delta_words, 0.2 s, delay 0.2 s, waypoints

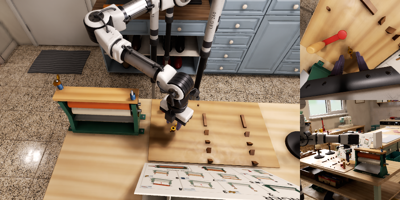R 78 647 367, 0 100 0, 76 0 -65, 36. Base. Camera 707, -2 80 60, 100 2 0

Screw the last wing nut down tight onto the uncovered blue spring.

R right 1 down 33 tipaway 0 B500501500
